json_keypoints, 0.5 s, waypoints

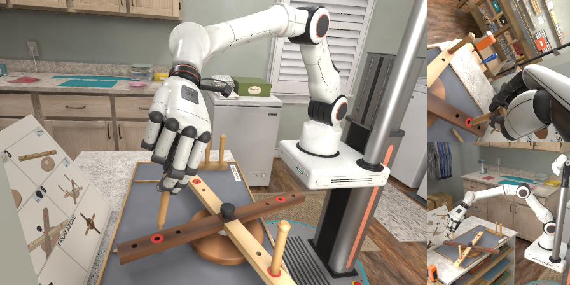R 672 459 190, 35 15 -92, -17 98 10, 3, tips 22 53 176, 33 77 178, 9 78 177, -15 61 79, -31 60 72. Camera 672 878 448, -17 -91 -39, -98 16 6
{"arm": {"points": [629.4, 440.8, 301.1, 673.9, 447.7, 189.3, 670.1, 470.2, 191.5], "thumb": [22.0, 53.4, 175.6], "index": [33.2, 76.8, 177.8], "middle": [8.6, 78.4, 177.0], "ring": [-14.8, 61.1, 79.4], "little": [-31.4, 59.7, 72.1]}}

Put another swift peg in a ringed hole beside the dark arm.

{"arm": {"points": [624.9, 437.2, 286.0, 674.1, 451.2, 177.0, 670.6, 470.7, 179.7], "thumb": [25.4, 83.3, 163.3], "index": [29.4, 60.5, 170.8], "middle": [7.8, 63.1, 169.5], "ring": [-15.1, 61.6, 79.1], "little": [-30.3, 58.7, 72.7]}}
